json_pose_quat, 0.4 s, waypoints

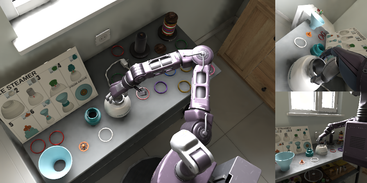R 438 -186 110, 3 -2 -100, 58 81 0, 63, tips 13 1 105, 20 77 106, 5 77 106, -8 34 51, -18 33 46. Base. Camera 167 222 1306, 16 -37 -91, -84 -53 7
{"arm": {"position": [0.438, -0.186, 0.110], "rotation": [0.015, 0.305, 0.952, -0.005], "gripper": 0.063, "thumb": [0.013, 0.001, 0.105], "index": [0.020, 0.077, 0.106], "middle": [0.005, 0.077, 0.106], "ring": [-0.008, 0.034, 0.051], "little": [-0.018, 0.033, 0.046]}, "base": [0.000, 0.000, 0.000]}

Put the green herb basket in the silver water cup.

{"arm": {"position": [0.427, -0.215, 0.134], "rotation": [0.014, 0.344, 0.939, -0.006], "gripper": 0.062, "index": [0.019, 0.077, 0.105], "ring": [-0.008, 0.034, 0.053], "little": [-0.018, 0.033, 0.048]}}
